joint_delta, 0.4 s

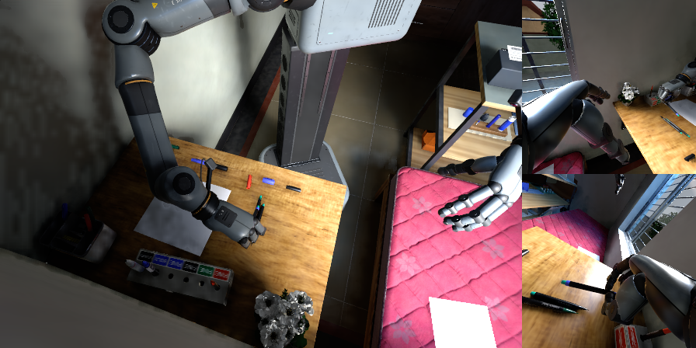R joints -5 81 -29 92 -41 37 93, 464 -348 98, 9 17 -98, 64 74 19, 0, tips 17 34 107, 25 54 109, 6 44 68, -13 41 60. L joints 60 74 -80 106 -34 21 151, 522 46 265, -21 -60 -77, -83 52 -18, 96, tips 17 13 122, 29 -106 123, 6 -107 125, -18 -107 121. Torso joints 682. Base. Camera 686 -356 754, -50 10 -86, 21 98 -1

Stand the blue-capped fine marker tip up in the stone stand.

R338429708498560505291500t501504499i500497498m500500498r500501498 B500500500
